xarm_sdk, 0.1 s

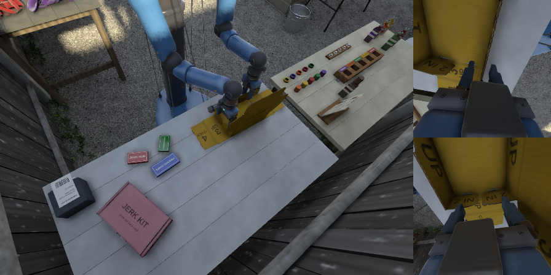R 506 -55 82, 2 0 -100, 100 -2 2, 86. L 437 161 60, 10 -4 -99, -99 4 -10, 36. Base. Camera 826 -466 893, -32 31 -90, 57 82 8
right.set_servo_cartesian([506.4, -55.5, 82.4, 179.1, -0.2, 88.9])
right.set_gripper_position(779)
left.set_servo_cartesian([436.8, 160.9, 60.3, -174.0, -2.1, -92.7])
left.set_gripper_position(327)
base.move(0.0, 0.0, 0.0)

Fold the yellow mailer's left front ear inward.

right.set_servo_cartesian([500.7, -54.8, 63.1, 180.0, -0.1, 89.1])
right.set_gripper_position(797)
left.set_servo_cartesian([443.4, 207.3, 65.5, -171.3, -4.7, -93.1])
